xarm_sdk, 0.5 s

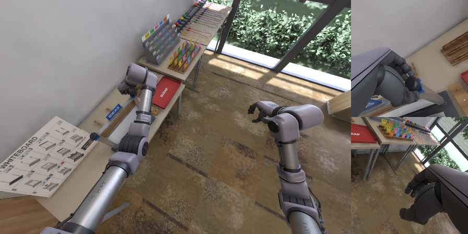R 501 -400 347, 0 0 -100, 100 0 0, 33, tips 15 23 124, 23 70 125, 5 71 125, -11 40 66, -27 37 59. L 678 263 318, 0 -1 -100, -39 -92 1, 30, tips 15 -23 124, 22 -69 125, 5 -68 125, -11 -40 66, -27 -38 59. Base. Head 0 63. Camera 223 0 885, 45 0 -89, 0 -100 0
right.set_servo_cartesian([500.6, -399.8, 347.0, 179.9, 0.0, 90.1])
right.set_gripper_position(291)
right.move_thumb(14.8, 22.9, 124.2)
right.move_index(22.6, 70.4, 125.2)
right.move_middle(5.0, 71.1, 124.7)
right.move_ring(-11.3, 40.1, 66.0)
right.move_little(-27.0, 37.4, 59.1)
left.set_servo_cartesian([678.5, 263.5, 318.3, 179.7, -0.2, -22.7])
left.set_gripper_position(266)
left.move_thumb(14.7, -23.5, 124.3)
left.move_index(22.4, -68.7, 125.4)
left.move_middle(5.0, -68.4, 125.4)
left.move_ring(-11.3, -39.8, 66.4)
left.move_little(-27.1, -37.7, 59.3)
base.move(0.0, 0.0, 0.0)
head.move(0.0, 63.0)

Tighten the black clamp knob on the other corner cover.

right.set_servo_cartesian([500.6, -399.7, 347.0, 179.9, 0.0, 90.1])
right.set_gripper_position(292)
right.move_thumb(14.8, 22.2, 124.0)
right.move_index(22.7, 70.8, 125.2)
right.move_ring(-11.5, 40.1, 66.1)
right.move_little(-27.5, 38.1, 58.8)
left.set_servo_cartesian([678.5, 263.1, 318.7, 179.8, 0.0, -45.8])
left.set_gripper_position(104)
left.move_thumb(16.4, -43.9, 118.8)
left.move_index(21.4, -59.1, 123.2)
left.move_middle(5.0, -58.8, 121.6)
left.move_ring(-11.3, -39.9, 60.7)
left.move_little(-27.1, -37.7, 54.9)
base.move(-0.2, 0.1, 0.0)
